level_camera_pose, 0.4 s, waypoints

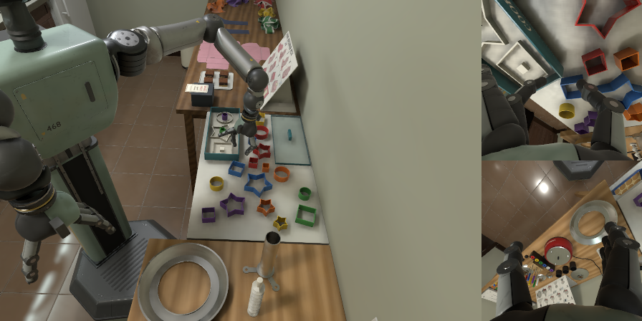R -310 540 288, 0 100 0, 62 0 79, 126, tips 0 -75 145, 23 74 147, 0 74 147, -23 74 147. L 42 819 903, -15 99 -4, 76 9 -65, 48, tips 0 34 145, 23 -103 129, 0 -32 147, -23 -103 129. Base. Camera 896, 3 70 71, 100 -5 0
R423635322500600500562500579126t500500500i500500500m500500500r500500500 L510705476485599496576509435048t500500500i500500500m500500500r500500500 B500500500

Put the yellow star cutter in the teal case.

L526705442489599498585509448048t500501500i500501500r500501500
